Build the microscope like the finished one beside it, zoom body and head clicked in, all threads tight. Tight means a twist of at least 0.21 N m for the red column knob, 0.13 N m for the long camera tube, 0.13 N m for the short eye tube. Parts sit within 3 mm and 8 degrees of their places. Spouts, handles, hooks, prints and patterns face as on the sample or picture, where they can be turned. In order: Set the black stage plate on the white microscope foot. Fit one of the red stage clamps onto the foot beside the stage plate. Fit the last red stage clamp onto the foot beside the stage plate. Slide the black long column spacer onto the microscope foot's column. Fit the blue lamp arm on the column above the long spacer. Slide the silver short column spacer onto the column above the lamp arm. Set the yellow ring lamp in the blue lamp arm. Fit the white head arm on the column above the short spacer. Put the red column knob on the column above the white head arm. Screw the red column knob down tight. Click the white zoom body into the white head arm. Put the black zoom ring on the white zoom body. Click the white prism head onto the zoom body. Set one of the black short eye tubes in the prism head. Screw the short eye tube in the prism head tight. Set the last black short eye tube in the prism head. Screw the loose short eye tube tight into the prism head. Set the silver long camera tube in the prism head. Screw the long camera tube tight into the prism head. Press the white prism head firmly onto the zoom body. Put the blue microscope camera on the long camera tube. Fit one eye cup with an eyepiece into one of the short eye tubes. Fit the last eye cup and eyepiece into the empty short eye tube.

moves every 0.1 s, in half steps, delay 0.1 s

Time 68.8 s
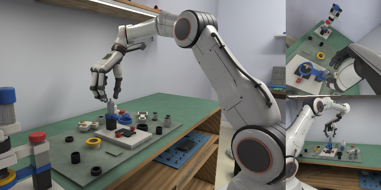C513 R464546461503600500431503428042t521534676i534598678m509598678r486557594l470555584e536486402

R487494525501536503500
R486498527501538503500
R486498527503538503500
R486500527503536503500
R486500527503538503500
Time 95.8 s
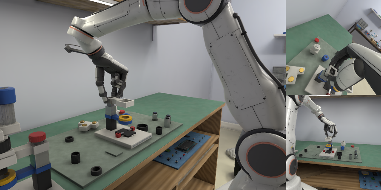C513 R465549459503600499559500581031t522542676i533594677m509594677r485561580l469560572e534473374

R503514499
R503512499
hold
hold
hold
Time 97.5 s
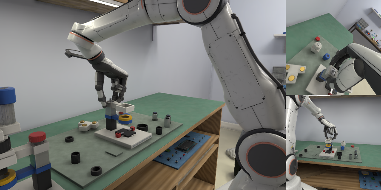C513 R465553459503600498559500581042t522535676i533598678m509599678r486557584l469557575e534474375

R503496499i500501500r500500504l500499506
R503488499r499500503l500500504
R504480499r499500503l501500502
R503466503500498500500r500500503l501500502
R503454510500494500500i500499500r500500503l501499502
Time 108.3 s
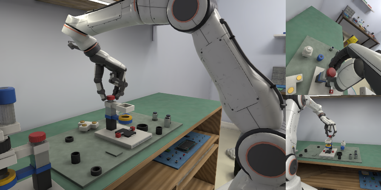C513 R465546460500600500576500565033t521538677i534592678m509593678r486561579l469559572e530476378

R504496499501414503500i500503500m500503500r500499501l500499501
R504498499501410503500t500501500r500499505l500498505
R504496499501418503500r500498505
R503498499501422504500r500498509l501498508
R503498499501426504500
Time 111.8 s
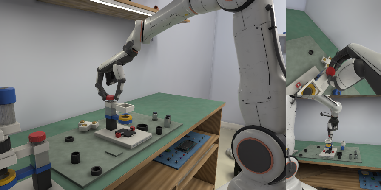C513 R466546460500600499406501534027t521542676i534592678m509589677r486558582l469558574e556466370

R501498496503550499500t503510498r500502498l500501499
R501498498502548501500
R501498498502548501500
R501498498503550499500
R501498496503550499500
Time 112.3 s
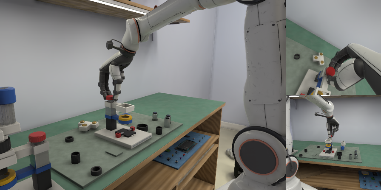C513 R466546460499600499433500574027t521542676i534592678m509589677r486560579l469560572e560465363

R501498498501550498500
R501498498501548498500
R499498497501558496500
R499498497501570496500
R499498497501580498500
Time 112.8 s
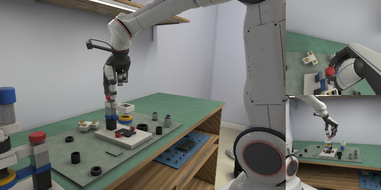C513 R466546460499600499476500597027t521542676i534592678m509589677r486560579l469560572e557465362

R501498498501584498500
R500498500501588496500
R500498500501586496500
R500500500499588497500i499494499r499501500
R500500500499578497500t502508498i499496499
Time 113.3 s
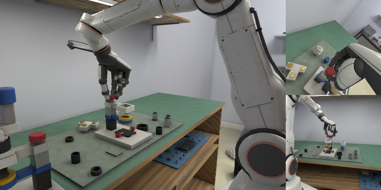C513 R466546459499600501553500585027t521542676i534592678m509588677r486560579l469560572e540471371

R500500500499546497500t501502500i500499500m500499500r500500499
R502500501499516497500t500499500i500501500m500501500r501500500
Rt501498500i500501500m500502500
R504498501498492499500t501498500i500502500m500503500
R504498501500460500500t501498500i500503500m500503500
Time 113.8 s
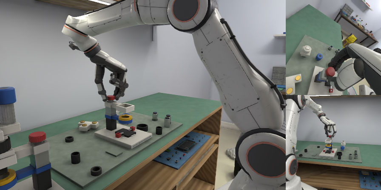C513 R466546459500600501581500559030t520540676i534592678m509589677r487561579l469560572e529477378

R506498502500432500500t501497500i500503500m500503500
R504496499499420502500
R504496501501414503500m500503501r499499502l501497503
R504496501501412503500i500501500m500503501r499497509l500498504
R503496499501418503500l501497508
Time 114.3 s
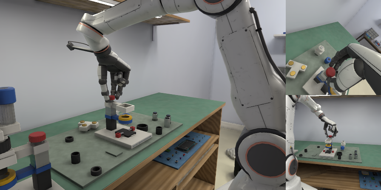C513 R466547460501600499533500595037t521536676i534596678m509594677r486560580l469559573e544469369

R502496501501426504500r500499505
R502496501501428504500m500501500r500500503l500500504
R502496501501438504500r500500503l500500502
R502496501501448504500l501500502
R502496501501450504500r500500503l501499503
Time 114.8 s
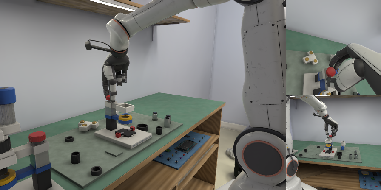C513 R466547460502600499463501593039t521536676i534597678m509596678r486558590l469556581e557465363

R502496501501452504500r500500503
R502498501501452503500
R502498501499452502500
R502498501499452502500
R502498501499452504500
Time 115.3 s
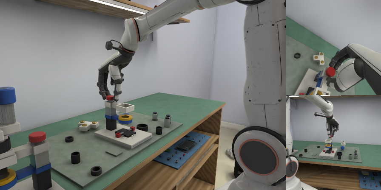C513 R466546460501600501425501566039t521536676i534597678m509597678r486557593l470555584e559465364

R500498500499450504500
R498498499499444502500
R498498499497440501500
R500498500497440501500
R500498500497432501500
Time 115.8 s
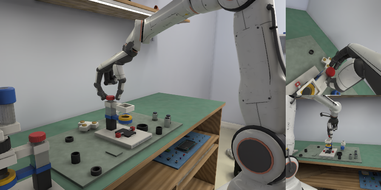C513 R465546460501600501402500521039t521536676i534597678m509597678r486557594l470555584e555467373

R498498499497422501500
R498500499497420501500t500504500i500495500m500496500
R499500497496418499500
R499498496496418499500t500504500i500495500m500496500
R499500497496442499500t500504500i500499500m500496500
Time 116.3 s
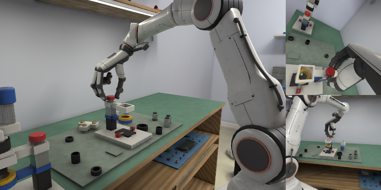C513 R465546460500600502413501451033t522539676i534593678m509594678r486557594l470555584e545476392

R501500498496476499500t500502500i500498500m500499500
Rt500505499i499496499m500499499r500500497l501501498
Rt500509497i499494498m500498498r500500496l501501496
Ri499494498r500500496
R501498498t501510498i499493499m500496500r500500496l501501496
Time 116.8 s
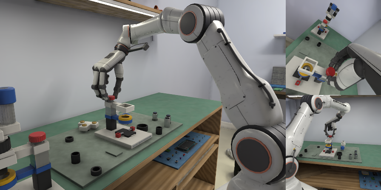C513 R465546460500600501429500430028t521542676i533592678m509590677r486558591l470556582e540482399

R501496498500512500500r500500496l501501497
R503498499500542500500i499493498r500501496l501501497
R504498499500570500500r500501496l500501497
R504498499502582501500t501508498i500495498m500499499r500501496l500500497
R504498499502582501500t502507498r499501496l500501497
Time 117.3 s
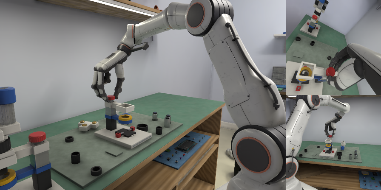C513 R465546460501600499412500453026t521542676i533591678m509588677r486558585l470558577e545477392

R504498499504580501500t502508498r499501496l500501497
R503498499504572501500t502509498i499494499r499501497
R503496497504562501500t502510498r500502498l500501498
R503496497504558501500
R503498497504554501500m499498499r500502499
